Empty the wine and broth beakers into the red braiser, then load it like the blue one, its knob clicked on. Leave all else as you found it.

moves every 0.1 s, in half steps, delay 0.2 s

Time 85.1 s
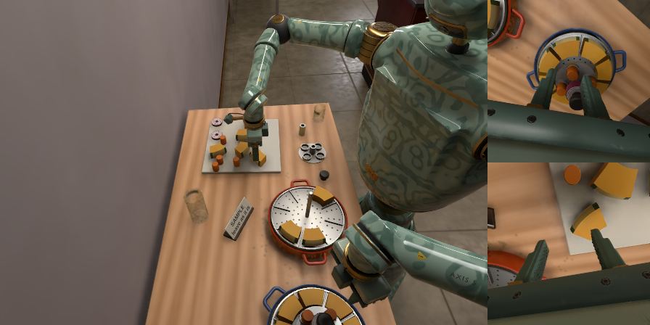C548 R493695434500600499500501600062e519616498 L540668303500600500532500405036e604601271

R474512609
R473514607500502500500
R477518588
R479518566
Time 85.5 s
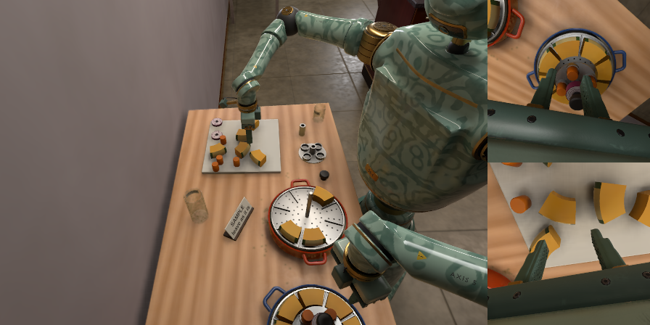C548 R487697457500600499500501600062e528617512 L540668303500600500532500405036e604601271

R489512536
hold
hold
R500498500
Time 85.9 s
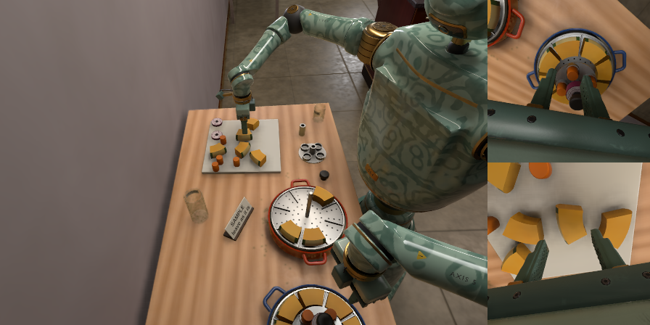C548 R483700472500600498501502600062e533618517 L540668303500600500532500405036e604601271

R498502500502500500496
R492522503e488502488
R488544504500500502497e486510486
R492554503500500502500
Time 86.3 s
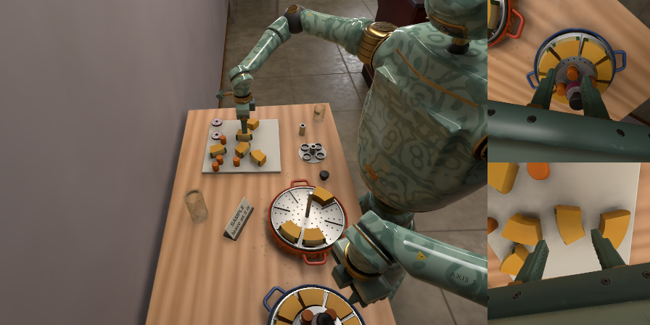C548 R483701472500600499501501600058e533618517 L540668303500600500532500405036e604601271

R498552500500498502496
R500536500
R500520500500500500496
R500506500
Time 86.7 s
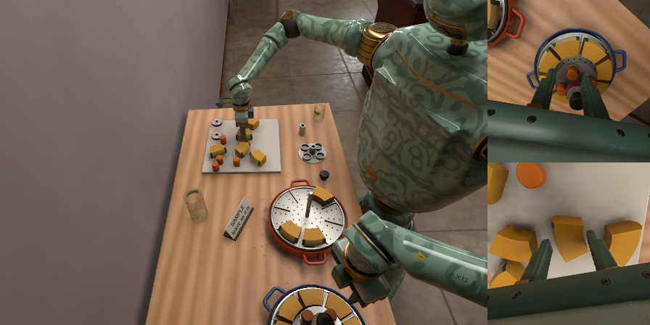C548 R481712472499600500500500600051e530622513 L540668303500600500532500405036e604601271

R500502500500500500496
hold
R502500502500500500496
hold
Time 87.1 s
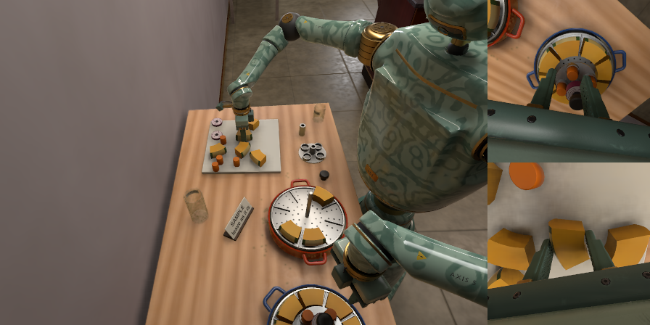C548 R481714472499600500501500600046e530623513 L540668303500600500532500405036e604601271

hold
R500474500500502500500
R501446496500508500500
R507428477500520500500
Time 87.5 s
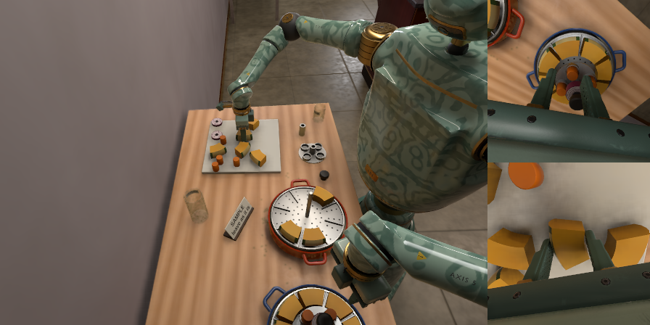C548 R481714472499600500501500600046e530623513 L540668303500600500532500405036e604601271

R513426454500532500500
R520440432500538500500
R524458418500538500500
R527472409500538500500e468488462
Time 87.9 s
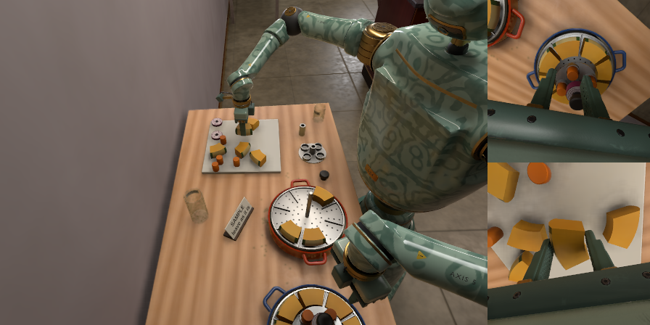C548 R483699466499600500518501598046e530617514 L540668303500600500532500405036e604601271

R529478407500538500500
R529484407500540500500
R530490404500540500500
R530492404500538498500
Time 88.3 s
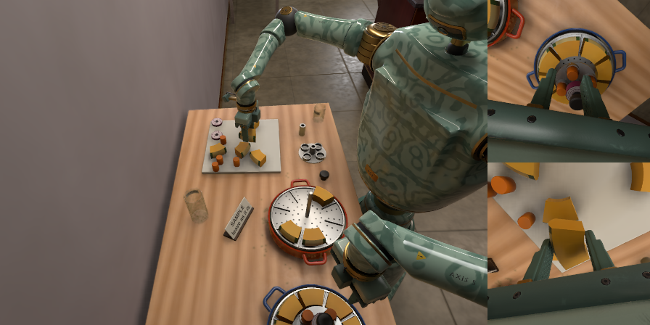C548 R488694450499600500541500591046e525616508 L540668303500600500532500405036e604601271

R528494405498540500500
R528496405498540500500
R529496407498538500500
R531496406500538500500
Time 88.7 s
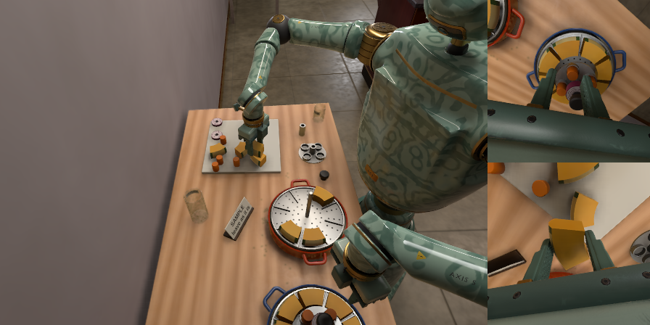C548 R494692429500600500565500576046e517617495 L540668303500600500532500405036e604601271

R530498404500540500500e478510418
R530500404500540500500e483512416
R528500405498538500500e488512417
R529500407498538500500e494518416
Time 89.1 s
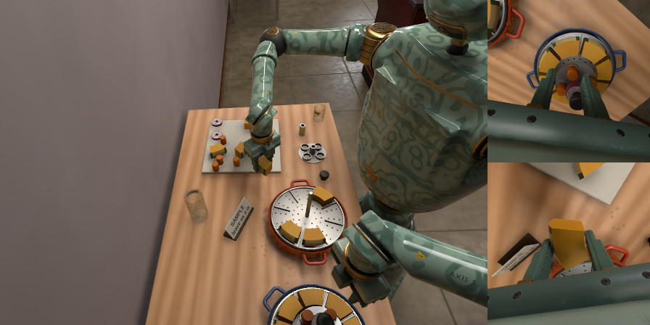C548 R500692409500600500584500554046e511620479 L540668303500600500532500405036e604601271

R529502407498540500500e498518417
R529502407498540500500e503516415
R531506408500538500500e509522414
R525508423500530502500e513520427
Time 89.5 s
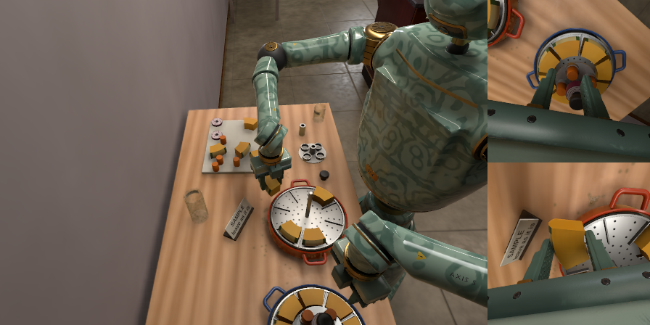C548 R506693387501600500597500524046e510624456 L540668303500600500532500405036e604601271

R518510443498524502500e512518446
R510506470498514500500e508512471
R503502491e503504491
hold
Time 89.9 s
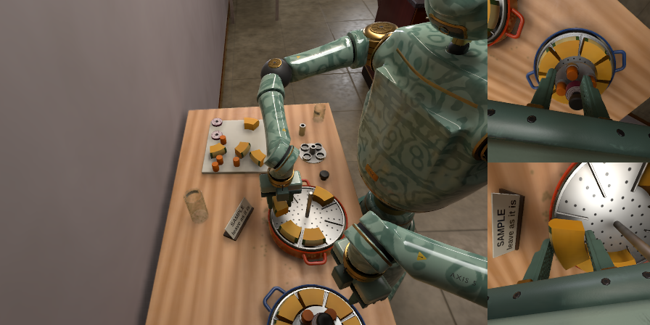C548 R511694373500600500600500505046e512627445 L540668303500600500532500405036e604601271

hold
hold
hold
R502518500
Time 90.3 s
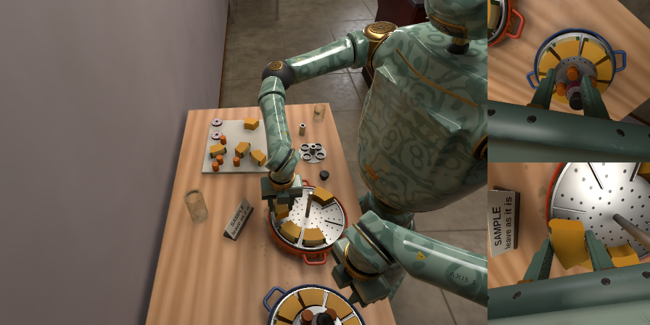C548 R511695372501600499600499503046e512628443 L540668303500600500532500405036e604601271

R502536500
R502540500
R502534500498500502500
R502526500
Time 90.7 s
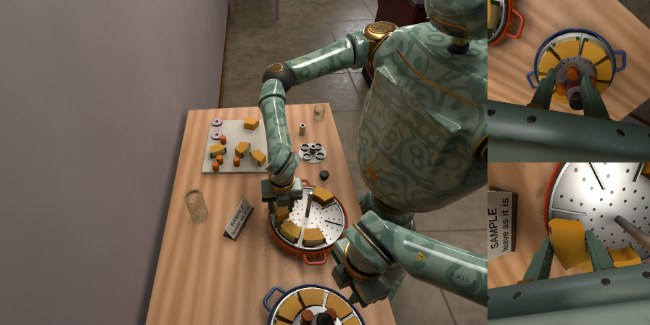C548 R511699371501600500600499503046e513630443 L540668303500600500532500405036e604601271

R502518500
R500508500
hold
hold
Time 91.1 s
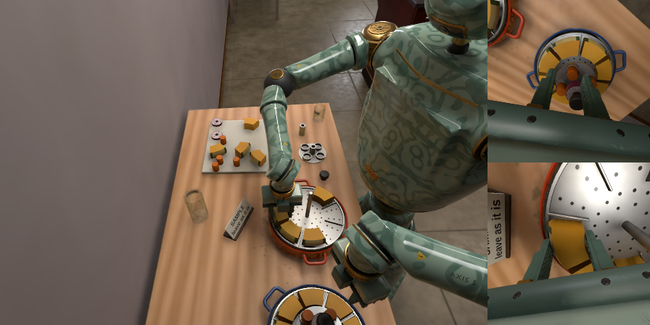C548 R511705371500600499600500503046e514634443 L540668303500600500532500405036e604601271

R500500500500500500512
R500498500
hold
R502492502
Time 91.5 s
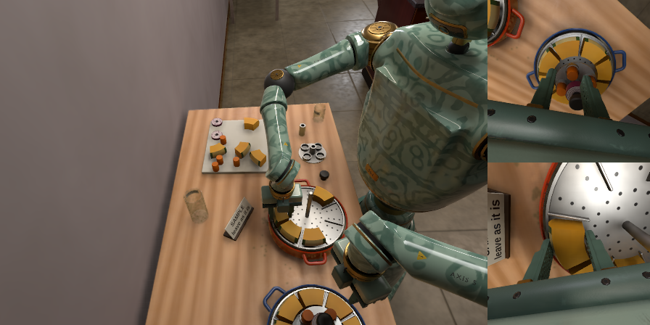C548 R511705371500600499600500503057e514634442 L540668303500600500532500405036e604601271

R502474502
R500454502
R496450515500494500500
R495456533500488500500
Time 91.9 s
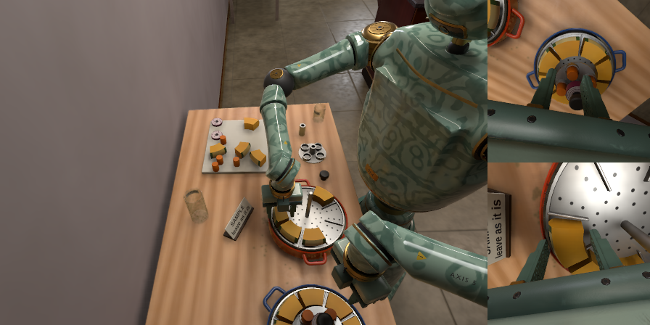C548 R511703371500600499600500503058e513633443 L540668303500600500532500405036e604601271

R489470562500480500500
R483482588500474500504
R481492602502472500500
R479496606502470498500
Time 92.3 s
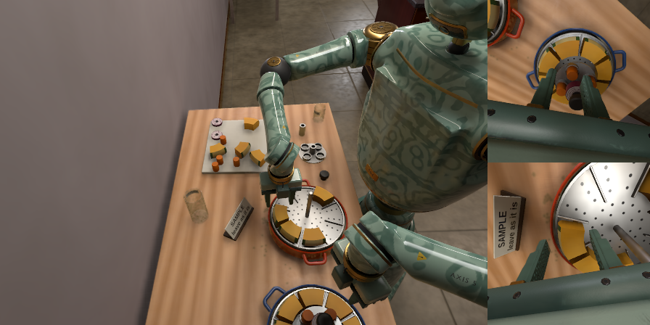C548 R509693380500600499599501514058e510626455 L540668303500600500532500405036e604601271

R482500608502470498500
R482502608500470500500
R479502606500470500500
R480504608502470500500
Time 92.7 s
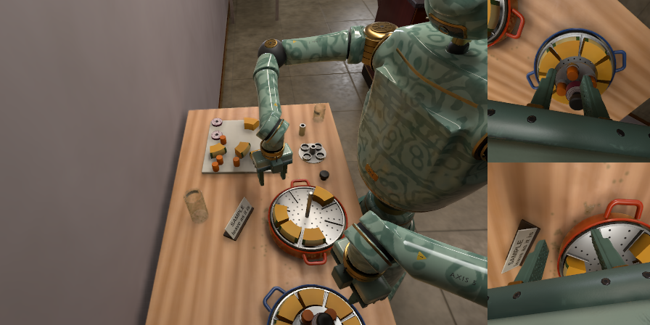C548 R505693403500600499594500535062e511623477 L540668303500600500532500405036e604601271

R481504606502472500500
R481504606502472500500
R481504604500470500500
R481504606500470500500e543482574
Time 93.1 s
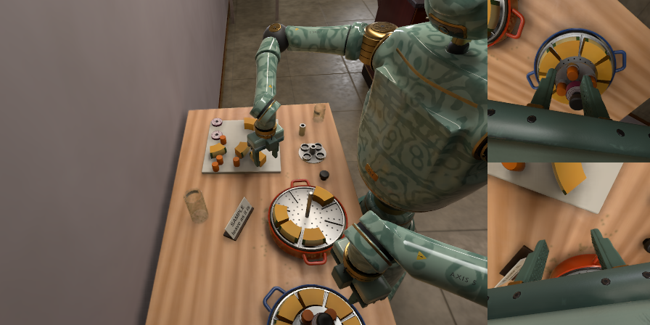C548 R501694422500600499586501552062e516621492 L540668303500600500532500405036e604601271

R479504606500470500500
R479506604502470500500
R481506606502470500500
R481506604500472500500
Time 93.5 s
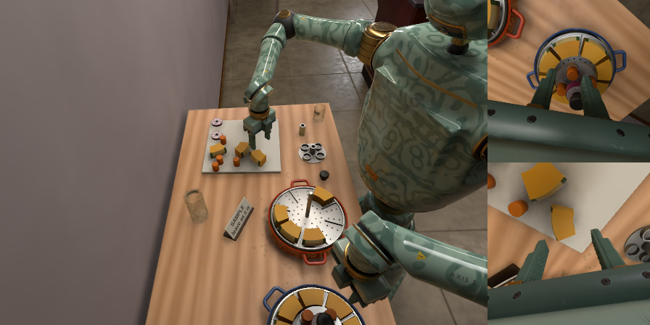C548 R497695447500600498570501571062e528617512 L540668303500600500532500405036e604601271

R481508606500472500500
R481510604502470500500
R479512604502470502500
R481514600500472502500
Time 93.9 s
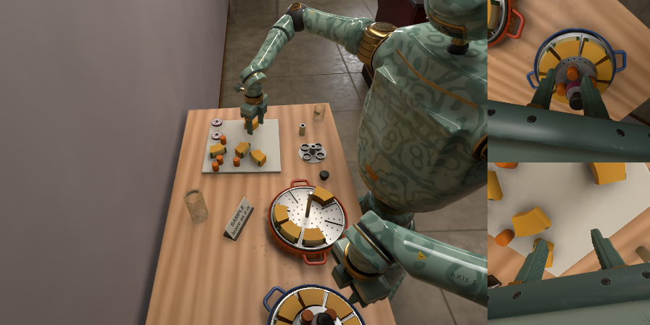C548 R493696467500600498556501583062e537618520 L540668303500600500532500405036e604601271

R486516583500476500500
R489518562500482500500
R493512531500490500500
R498504510502496502500
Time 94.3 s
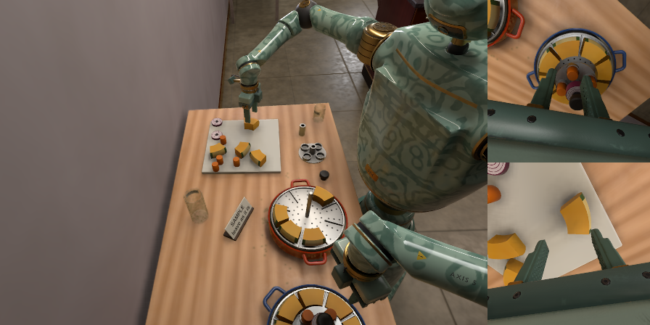C548 R489699487500600499539502592062e545618527 L540668303500600500532500405036e604601271

hold
R502498500500500500500
hold
hold
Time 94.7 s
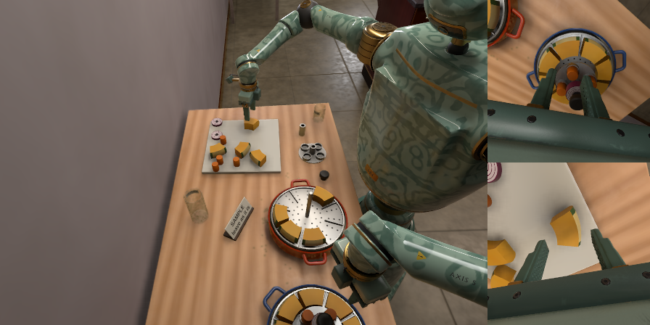C548 R488701491499600499534501594062e546619527 L540668303500600500532500405036e604601271

R500522500500500500496
R498546498
R498556498502500500497
R500548500
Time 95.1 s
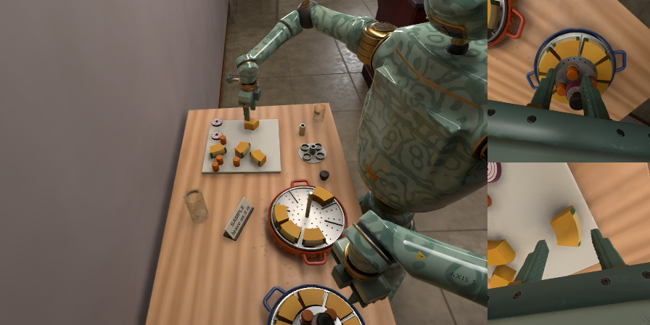C548 R488702491499600499534501594058e546619527 L540668303500600500532500405036e604601271

R502534500500500502496e489502492
R502520500
R500506500500500502496
R500502500500500500500
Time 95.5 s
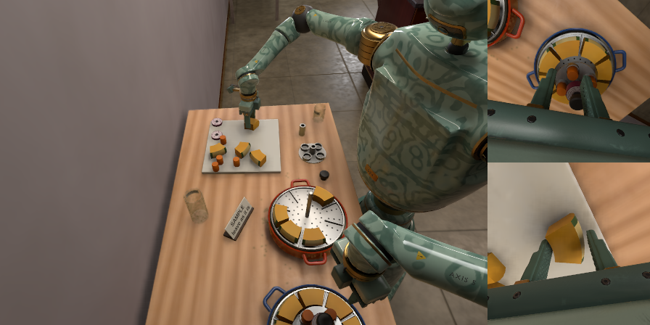C548 R488713491500600499534501594050e542621524 L540668303500600500532500405036e604601271

R500500500500500500496
hold
R500496500500500500496
R500476500
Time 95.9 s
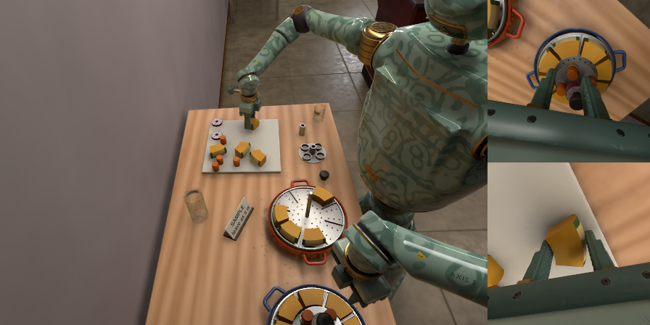C548 R488714491499600500534501594046e541621524 L540668303500600500532500405036e604601271

R501454496500498500500
R512448474500496500500
R523452450500492500500
R533462424500490500500
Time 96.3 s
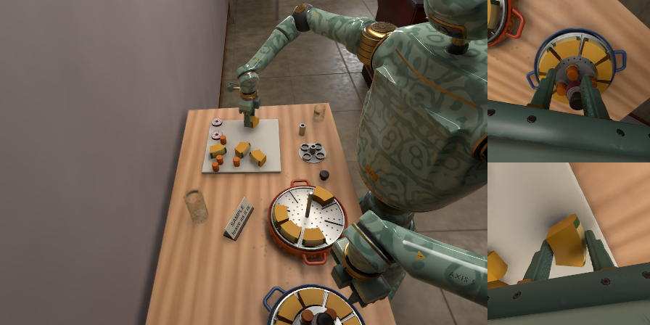C548 R488709491499600499534501594046e543620525 L540668303500600500532500405036e604601271

R541470407500490500500
R546478400500490500500
R545482398500490498500
R545484398498488498500e454490460
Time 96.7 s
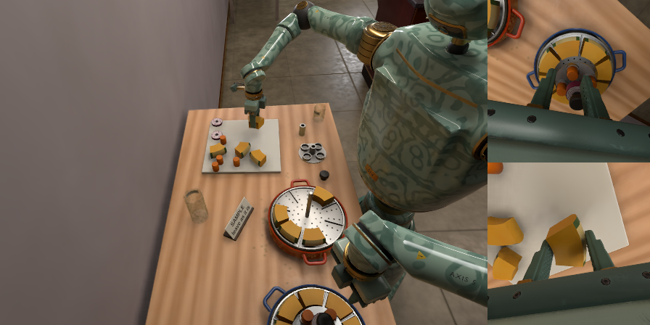C548 R495701474499600500527500596046e540618523 L540668303500600500532500405036e604601271

R545486398498488498500e451492455
R545486398500490500500e448496447
R545486398500490500500e446502439
R545486398498488500500e445498427
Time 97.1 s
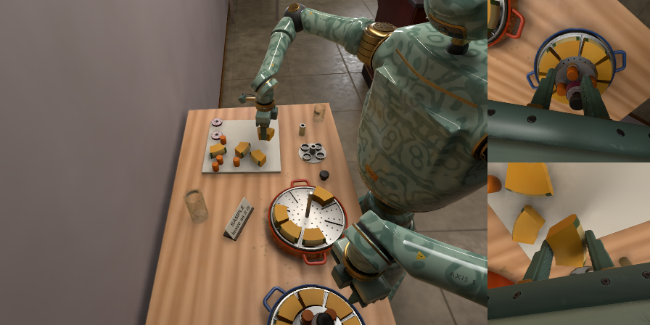C548 R505698452499600500519500598046e530617514 L540668303500600500532500405036e604601271

R545486398498488500500
R546488400500488500500
R547488398500488498500
R545490398498490500500
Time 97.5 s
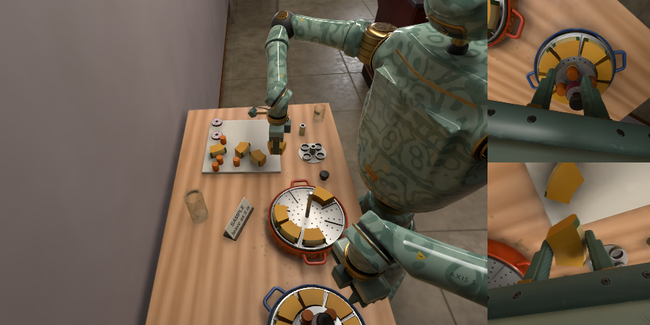C548 R513695433499600500512501599046e521617502 L540668303500600500532500405036e604601271

R545492398498490500500
R544494400500488500500
R542496403500488500500
R536504418498492500500
